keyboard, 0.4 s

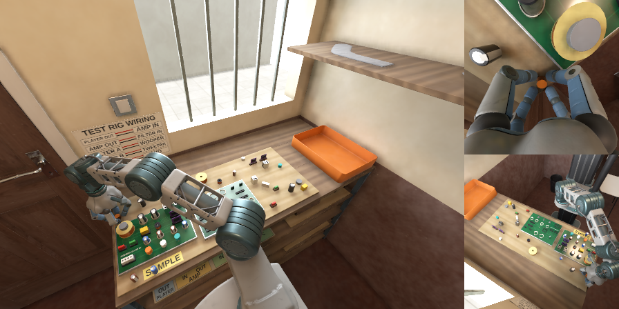R -468 685 414, 0 100 0, -88 0 -47, 30, tips 0 -24 157, 24 0 157, 0 25 157, -24 0 157. Base. Camera 717, 0 65 76, 100 0 0

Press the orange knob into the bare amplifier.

> f2
